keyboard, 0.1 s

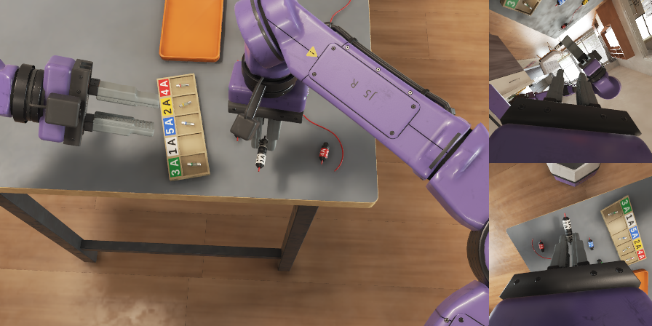R 28 688 306, -2 98 -20, -98 2 17, 11. L -124 603 300, 96 29 -5, 23 -67 70, 27. Camera 769, 0 93 36, 100 0 0

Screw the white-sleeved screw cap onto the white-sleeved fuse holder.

R> d1 f11 s1 i1 q1 x11 L> f1 w1 k11 q1 j2
